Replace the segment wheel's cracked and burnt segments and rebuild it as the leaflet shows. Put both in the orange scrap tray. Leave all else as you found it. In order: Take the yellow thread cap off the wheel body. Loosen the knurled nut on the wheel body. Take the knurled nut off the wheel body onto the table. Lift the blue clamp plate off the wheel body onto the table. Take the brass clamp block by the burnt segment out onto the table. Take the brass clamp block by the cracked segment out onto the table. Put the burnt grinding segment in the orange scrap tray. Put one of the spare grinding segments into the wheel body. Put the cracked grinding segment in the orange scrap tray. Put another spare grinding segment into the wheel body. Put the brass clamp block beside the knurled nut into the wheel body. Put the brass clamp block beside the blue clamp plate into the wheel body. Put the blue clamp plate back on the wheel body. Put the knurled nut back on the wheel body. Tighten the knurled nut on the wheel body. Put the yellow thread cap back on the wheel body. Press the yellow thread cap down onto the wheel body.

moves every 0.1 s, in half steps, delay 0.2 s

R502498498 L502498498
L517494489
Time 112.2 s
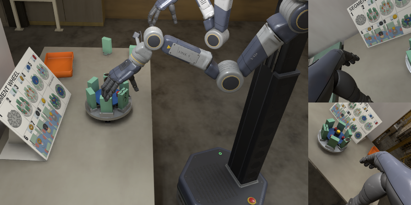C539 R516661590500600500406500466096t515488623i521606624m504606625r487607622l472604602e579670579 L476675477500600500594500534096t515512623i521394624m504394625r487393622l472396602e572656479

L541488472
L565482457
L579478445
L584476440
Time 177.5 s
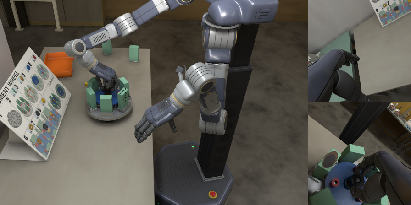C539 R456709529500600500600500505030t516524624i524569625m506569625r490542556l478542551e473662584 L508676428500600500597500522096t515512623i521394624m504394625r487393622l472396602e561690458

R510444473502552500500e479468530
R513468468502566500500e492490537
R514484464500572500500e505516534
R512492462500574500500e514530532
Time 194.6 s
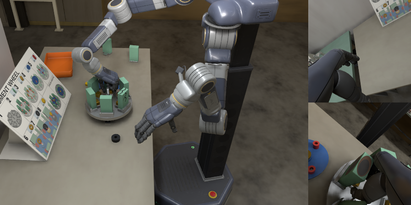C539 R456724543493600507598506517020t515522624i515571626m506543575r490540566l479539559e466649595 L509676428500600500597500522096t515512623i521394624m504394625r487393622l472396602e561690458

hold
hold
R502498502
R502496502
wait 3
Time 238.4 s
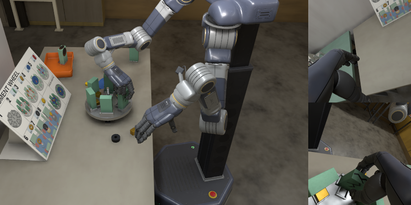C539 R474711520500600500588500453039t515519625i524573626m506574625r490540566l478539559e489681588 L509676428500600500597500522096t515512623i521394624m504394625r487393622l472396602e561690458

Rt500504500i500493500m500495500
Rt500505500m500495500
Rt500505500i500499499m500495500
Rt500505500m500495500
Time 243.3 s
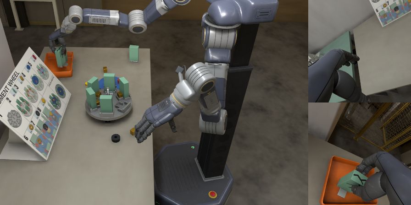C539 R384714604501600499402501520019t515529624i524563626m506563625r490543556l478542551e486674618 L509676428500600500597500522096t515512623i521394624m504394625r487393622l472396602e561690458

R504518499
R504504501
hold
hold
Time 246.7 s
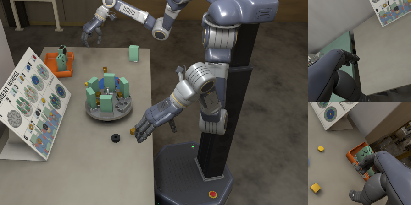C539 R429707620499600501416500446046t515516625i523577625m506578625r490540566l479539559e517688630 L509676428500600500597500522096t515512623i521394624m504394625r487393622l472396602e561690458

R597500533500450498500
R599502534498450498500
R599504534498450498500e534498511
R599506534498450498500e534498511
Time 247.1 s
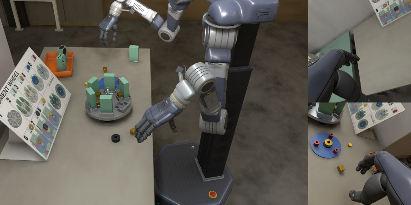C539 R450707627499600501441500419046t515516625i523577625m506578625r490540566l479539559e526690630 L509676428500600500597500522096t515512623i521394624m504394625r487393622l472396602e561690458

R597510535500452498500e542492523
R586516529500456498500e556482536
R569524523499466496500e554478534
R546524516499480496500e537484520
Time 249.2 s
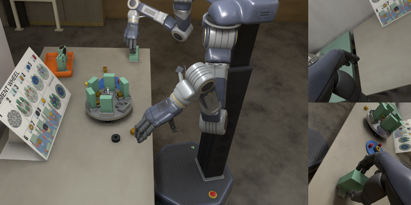C539 R479723637500600500488500401046t515516625i523577625m506578625r490540566l479539559e544690631 L509676428500600500597500522096t515512623i521394624m504394625r487393622l472396602e561690458

Rt500505500i500496500m500495500
Rt500505500i500496500m500495500
Rt500505500i500496500m500495500
Rt500505500i500496500m500495500
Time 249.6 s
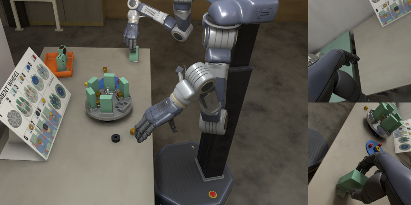C539 R479723637500600500488500401036t515521625i523573625m506572625r490540566l479539559e544690631 L508676428500600500597500522096t515512623i521394624m504394625r487393622l472396602e561690458

Rt500505500i500496500m500495500
Rt500505500i500496500m500495500
Rt500505500i500496500m500495500
Rt500500499i500496500m500500499
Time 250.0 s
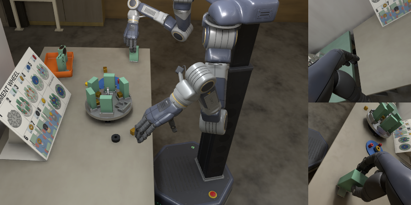C539 R479723637500600500488500401025t515527625i523567625m506566626r490540566l479539559e544690631 L509676428500600500597500522096t515512623i521394624m504394625r487393622l472396602e561690458

Rt500500499i500496500
Rt501512497i500497499m500494498r500500499
Rt502524493i499492497m499488496r500500497l500501498
Rt503531489i498488496m499485495l501500497
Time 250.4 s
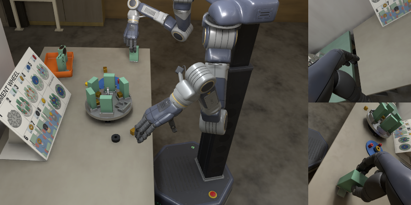C539 R479723637500600500488500401023t515527624i524564626m506565625r490540566l479539559e544690631 L508676428500600500597500522096t515512623i521394624m504394625r487393622l472396602e561690458

R502490500i498487496m499485494r500500497l501500497
R502470500t503528489r500500497l501500497
R500446492500496502500r500500497
R495422476500492502500r500500497l500500498e496476538
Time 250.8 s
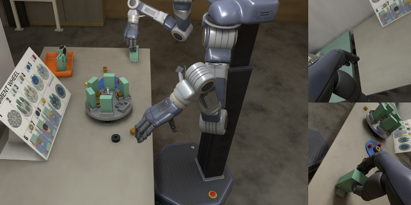C539 R479722637500600500487500401019t515530624i523565625m506564626r490540562l479539556e544690632 L508676428500600500597500522096t515512623i521394624m504394625r487393622l472396602e561690458

R487416456502486502500r500500497l500500498e491468551
R479428434500480502500e475474540
R473444416500476502500e461476537
R468454409499474504500r499501499l500501499e459462548
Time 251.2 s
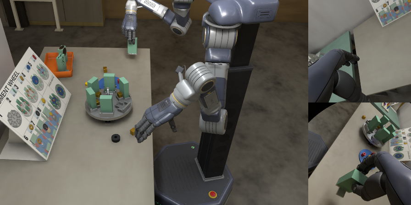C539 R477706630499600501496501400019t516530624i523565625m506564626r491540559l479539553e542686639 L509676428500600500597500522096t515512623i521394624m504394625r487393622l472396602e561690458

R469462405499472504500e451448555
R472466404497470503500e439438554
R474470404497470505500t502527489m499484493r500501499l500501499e425446537
R476472403497470505500e414466508
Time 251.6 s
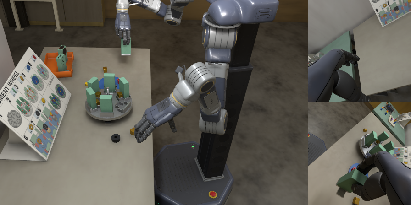C539 R470697609497600501517501401019t516531624i523565625m506564626r490540558l479540552e532677649 L508676428500600500598500522096t515512623i521394624m504394625r487393622l472396602e561690458

R481470400497470505500e411478487
R487470399497472505500r500502499l500501499e409480476
R493470398497470505500e411480469
R499470398497470503500e410478460
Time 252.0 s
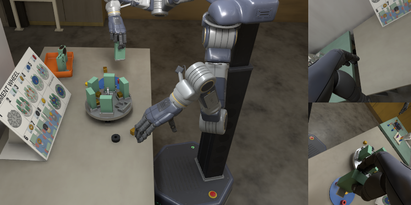C539 R465690587494600498540501408019t516530624i523565625m505564626r490541557l478541551e513668652 L508676428500600500597500522096t515512623i521394624m504394625r487393622l472396602e561690458

R507470399497470503500e416476453
R513470401495470505500e422478446
R517470401495470503500t501527490i499486495e425476439
R523472403497470503500e429476430
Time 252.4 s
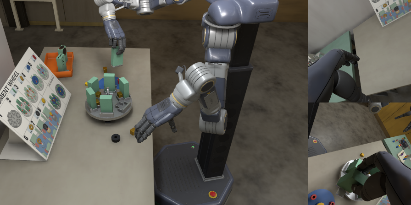C539 R465684564492600495560501420019t516530624i523565625m505564626r490543556l478542551e494663644 L508676428500600500597500522096t515512623i521394624m504394625r487393622l472396602e561690458

R525478401497472503500e438476427
R528488400495472503500e446480419
R526506405495470503500e458490417
R525532413495472503500e474502423
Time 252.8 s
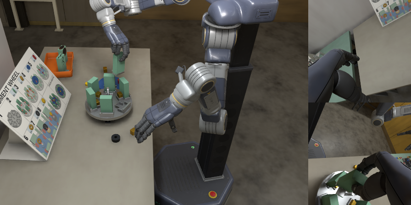C539 R469679542492599491577500436019t515530624i524564625m505564625r490543556l478542551e478657628 L508676428500600500597500522096t515512623i521394624m504394625r487393622l472396602e561690458

R521558431496480501500e495526436
R513578458498488502500
R508578481498494502500
R505562497
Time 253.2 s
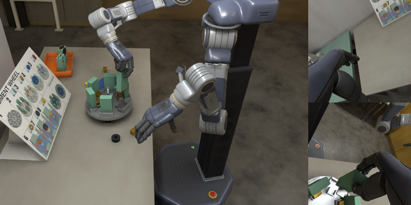C539 R474689523493599487587500451019t515530624i524564625m506564625r490543556l478542551e472658611 L509676428500600500597500522096t515512623i521394624m504394625r487393622l472396602e561690458

R503538503
R502514502
hold
hold
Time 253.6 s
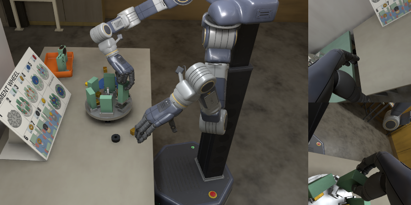C539 R475701522493599487588500452019t515530624i524564625m506564625r490543556l478542551e476665609 L509676428500600500597500522096t515512623i521394624m504394625r487393622l472396602e561690458

hold
R501506504500498502500
R501514504497498503500
R502518502495498503500
R503516503
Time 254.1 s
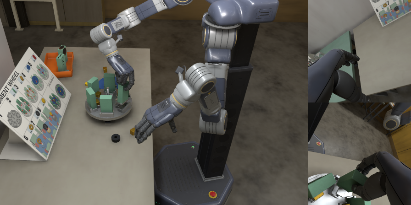C539 R474702522492599486588501453019t515530624i524564625m506564625r490543556l478542551e476666609 L509676428500600500597500522096t515512623i521394624m504394625r487393622l472396602e561690458

R506510501
R508504500500500502500
R508502500
R503504503
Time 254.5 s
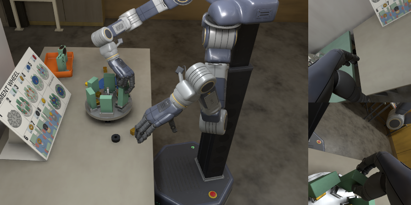C539 R475706522491598484589501454019t515530624i524564625m506564625r490543556l478542551e478668610 L509676428500600500597500522096t515512623i521394624m504394625r487393622l472396602e561690458

R503502505
R505500507
R507498508
R505498505500500498500m500484492
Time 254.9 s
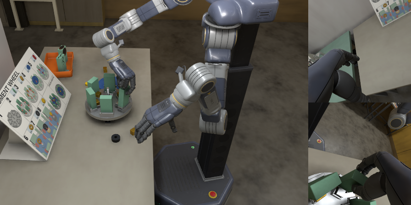C539 R475707522490598484589501454019t515530624i524564625m506564625r490543556l478542551e478669610 L509676428500600500597500522096t515512623i521394624m504394625r487393622l472396602e561690458

R500498498507500495500
R496498491514500493500
R495498487518498492500
R495500487516500491500
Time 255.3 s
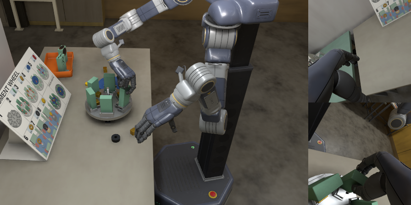C539 R476707522492599487589501454019t515530624i524564625m506564625r490543556l478542551e478668609 L509676428500600500597500522096t515512623i521394624m504394625r487393622l472396602e561690458

R496502491512500492500e484480472
R499506496
R500508500
R502508502498500502500
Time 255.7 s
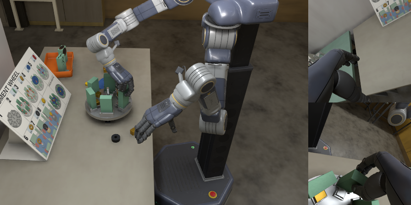C539 R474708520498600499589501454019t515530624i524564625m507564625r490543556l478542551e473664601 L508676428500600500597500522096t515512623i521394624m504394625r487393622l472396602e561690458

R502508502
R502508502
R502504502
hold
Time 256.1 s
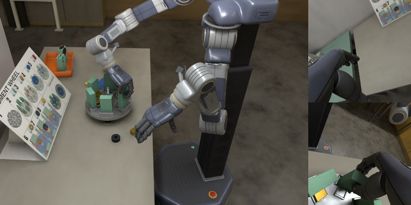C539 R474710519498600498589501454019t515530624i524564625m507564625r490543556l478542551e474664601 L509676428500600500597500522096t515512623i521394624m504394625r487393622l472396602e561690458

hold
R503502503t500514496i499494498m500492497
Rt501500500i500500501m500499500
Rt500499500i500502500m500502500
R502502502t500498500i500503500m500503500
Rt500498500i500504500m500504500
Rt500492499i500508500m500507500r500499502l500499501
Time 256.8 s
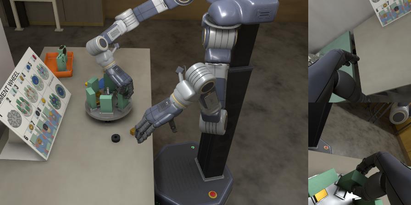C539 R474711519498600498589501454023t515527625i524565625m507564625r490543556l478542551e474665601 L509676428500600500597500522096t515512623i521394624m504394625r487393622l472396602e561690458

Rm500508500r500497503l501497503
Rt500495500r500498506l500499504
Ri500502500r500499504l500499503
Rl501500506
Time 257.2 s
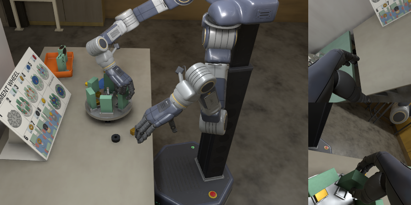C539 R474711519498600498589501454036t515521624i524572625m507572625r490541558l478540552e474665601 L509676428500600500597500522096t515512623i521394624m504394625r487393622l472396602e561690458

Rr500500502
Rr500500502
R502492502r500500502l500500501
R502478502r500500502
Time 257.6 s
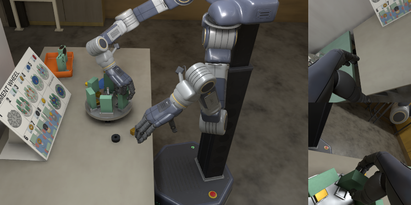C539 R474711519498600498589501454040t515519625i524574625m507575625r490540562l479539558e474665601 L509676428500600500597500522096t515512623i521394624m504394625r487393622l472396602e561690458

R502466502r500500502
R502462500r500500502
R502470502
R502486502
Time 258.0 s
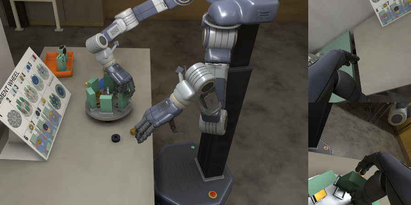C539 R474707519498600498589501454040t515519625i524574625m507575625r490540565l479539559e473663601 L509676428500600500597500522096t515512623i521394624m504394625r487393622l472396602e561690458

hold
hold
R502498502i500502501m499499500
Rt500493501i498510502m499491497
Rt500482501i496520501m498478480
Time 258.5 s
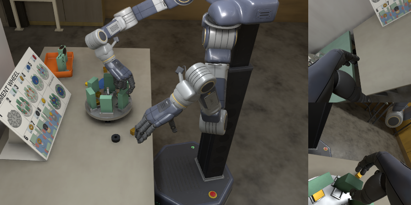C539 R474704519498600498589501454040t515519625i524574625m507575625r490540566l479539559e472662601 L509676428500600500597500522096t515512623i521394624m504394625r487393622l472396602e561690458

Rt500474499i494523499m500472461
Rt500477497i494521497m501481456
Rt500486497i495512497m501493473
hold
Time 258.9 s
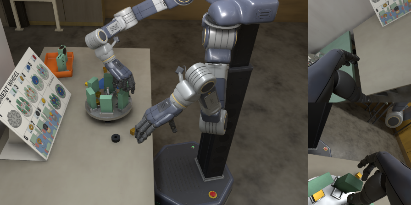C539 R474703519498600498589501454055t515502626i520594627m505551603r490540566l479539559e472662601 L509676428500600500597500522096t515512623i521394624m504394625r487393622l472396602e561690458

Rm500500497
hold
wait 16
R505480495500514500500t500513502i500493502
R509462486500532500500t500518502i500488502e496492509
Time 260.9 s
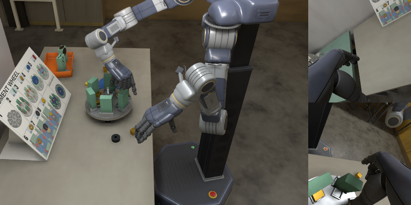C539 R474703519498600498589501454072t515488623i515606624m506544575r490540566l479539559e472662601 L509676428500600500597500522096t515512623i521394624m504394625r487393622l472396602e561690458

R513470476502550500500i500488501e501498515
R515488470504564499500t500511500i500488500e509512514
R517502467505570497500t500511500i500489500e514520511
R518508465503572497500t500513500i500488500e514522509
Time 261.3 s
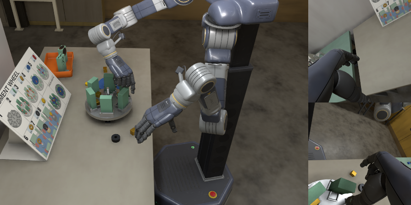C539 R476698516497600500576502435050t515504625i515594626m506544575r490540566l479539559e472661603 L509676428500600500597500522096t515512623i521394624m504394625r487393622l472396602e561690458

R518512465503574497500i500489500e515524505
R516516465502574498500t500502500i500495500e515524495
R518522465500572498500t500502500i500495500e517526487
R517526467501574496500t500501499i500496499m500500499
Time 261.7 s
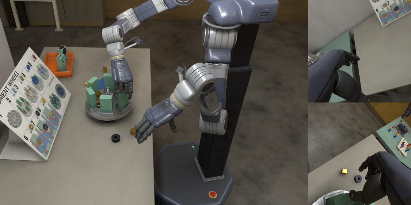C539 R479700508501600504531503405029t515517625i515579626m506544575r490540566l479539559e475666604 L509676428500600500597500522096t515512623i521394624m504394625r487393622l472396602e561690458

R517534467501574496500t501512498i501487498m500500497r500500498l500500499
R517544467501572496500t500504499i500495499m500500499r499500500l500499500
R517564469499568496500t500498501i500502501m500500501l500500501
R514582472498562498500i499506501r500500501
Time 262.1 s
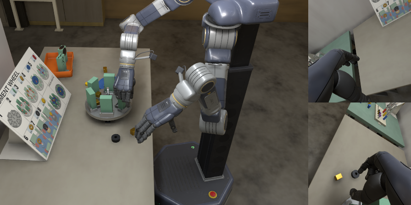C539 R483706500506600503475505403022t515521624i516572625m506544573r490540566l479539559e480673599 L509676428500600500597500522096t515512623i521394624m504394625r487393622l472396602e561690458

R512580484500542498500e538532477
R507566495500520500500t500499500e522518491
R502540500
R502514502500502500500
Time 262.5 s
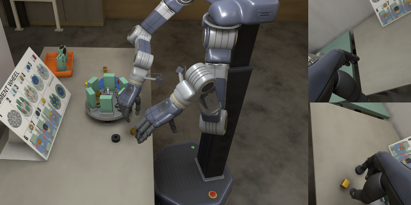C539 R486721493510600499437506423024t515520625i515574625m506544574r490540566l478539560e489682592 L509676428500600500597500522096t515512623i521394624m504394625r487393622l472396602e561690458

hold
hold
R502524502500496500500
R502548500500492502500
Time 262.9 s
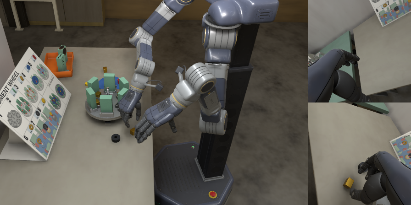C539 R486727493509600499434505425024t515520625i515574625m506544574r490540566l478539560e491683592 L509676428500600500597500522096t515512623i521394624m504394625r487393622l472396602e561690458

R502550502500492502500
R503540503
R502522502500500500500
hold
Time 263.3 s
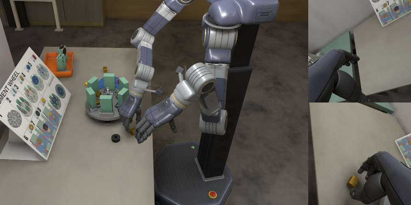C539 R486735493509600500437505422025t515520625i515574625m506544574r490540566l478539560e493685593 L509676428500600500597500522096t515512623i521394624m504394625r487393622l472396602e561690458

hold
hold
Rt500506500i500495500
hold
Rt500506500
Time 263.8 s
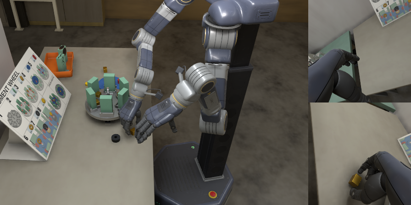C539 R486738493509600500437505422024t515520625i515574625m506544574r490540566l478539560e494685593 L509676428500600500597500522096t515512623i521394624m504394625r487393622l472396602e561690458

Rt500505500i500495500
Rt500505500
Rt500505500i500495500
Rt500505500i500495500
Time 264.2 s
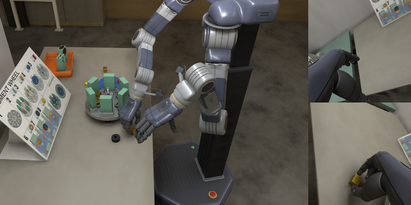C539 R486738493509600500437505422014t515527625i515568625m506544574r490540566l478539560e494685593 L509676428500600500597500522096t515512623i521394624m504394625r487393622l472396602e561690458

Rt500502500i500499500
Rt500508498i501493498m500500499r500500499l501500499
Rt501514495i502487496m500500497r500500497l501500497
Rt501518494i502483495
Rm500500497r500500497l501500497
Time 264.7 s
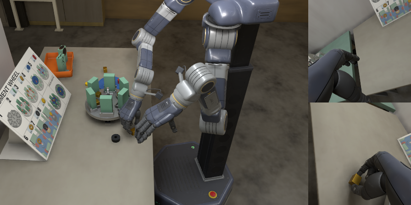C539 R486738493509600500437505422010t515530625i515566626m506544574r490540566l479539560e494685593 L509676428500600500597500522096t515512623i521394624m504394625r487393622l472396602e561690458

R502490502i503482494m500500497r500500497
R502472502m500500497r500500497l500500498
R500446502m500500497r500500497l500500498e480484498
R499418504e470478496
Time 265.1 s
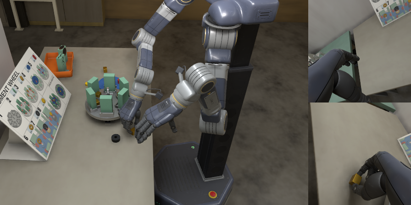C539 R486737493509600500438506422008t515531624i515565625m506544570r490540562l479539556e494685593 L509676428500600500597500522096t515512623i521394624m504394625r487393622l472396602e561690458

R496402509500498500500t503517495m500500497r500501497l500501498e468474497
R492398517500496500500e467470499
R486402528500492500500m500500497l500501498e465468509
R477408538502488498500
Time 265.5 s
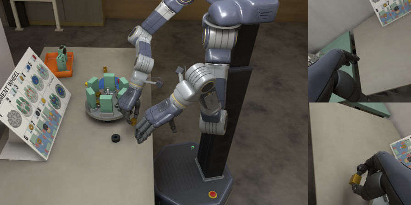C539 R485721494509600499438505422008t514531624i516565625m506544567r490540559l479540554e488681593 L509676428500600500597500522096t515512623i521394624m504394625r487393622l472396602e561690458

R468420553502484498500m500501498r499501499l500501498
R459440569500478498500
R452460582500476498500
R449476585502474500500t503518494r500502499e502486578
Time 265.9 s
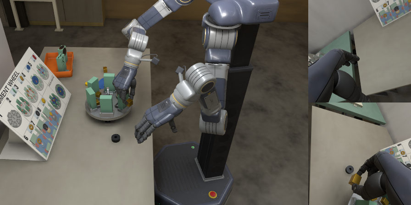C539 R480701502509600501445506417008t515531624i516565625m506544564r490541557l478541552e482675597 L509676428500600500597500522096t515512623i521394624m504394625r487393622l472396602e561690458

R455496574502476500500e508490567
R470516555502484498500e516502548
R483522531500490498500e516506528
R493510513500496500500
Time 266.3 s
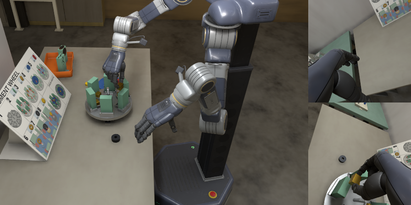C539 R469696519509600503461506408009t515531624i516565625m506545563r490543556l478542551e482672613 L509676428500600500598500522096t515512623i521394624m504394625r487393622l472396602e561690458

hold
hold
hold
R502522502500504500500
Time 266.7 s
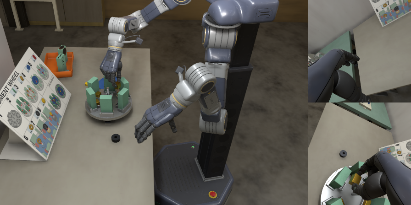C539 R467699523509599504465507406009t515531624i516565625m506545563r490543556l478542551e485673617 L509676428500600500597500522096t515512623i521394624m504394625r487393622l472396602e561690459

R503546503500508498500
R503564503503512497500
R501570504503512497500
R504562501505508497500
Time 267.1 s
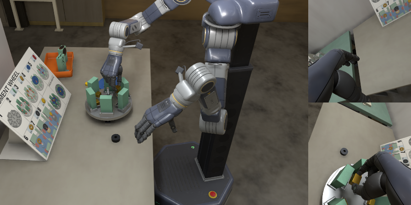C539 R467706523511599504462508408009t515531624i516565625m506545563r490543556l478542551e487676617 L509676428500600500597500522096t515512623i521394624m504394625r487393622l472396602e561690459

R504546499509504496500e496504489
R505532497511500494500
R505522495509500496500
R503514497507500497500
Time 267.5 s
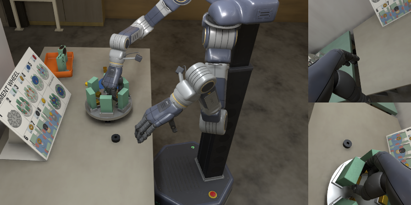C539 R468718523515599509457515411009t515531624i516565625m506545563r490543556l478542551e491680616 L509676428500600500597500522096t515512623i521394624m504394625r487393622l472396602e561690458

R502510500
R498504498
R499502496
R499500496t504517495i502483495
